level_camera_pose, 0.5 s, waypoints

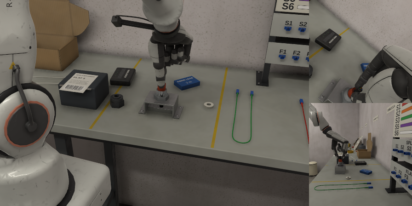R 23 451 899, 0 100 1, 17 -1 98, 0, tips 21 48 176, 23 77 176, 9 63 91, -14 59 81, -31 59 73. Camera 1418, 0 51 86, 100 0 0
R506613475500600501517499598000t500500500i500500500m500500500r500500500l500500500

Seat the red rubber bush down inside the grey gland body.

R505618474500600500517500598000t501505499i500499500m500500502r499500502l500500502
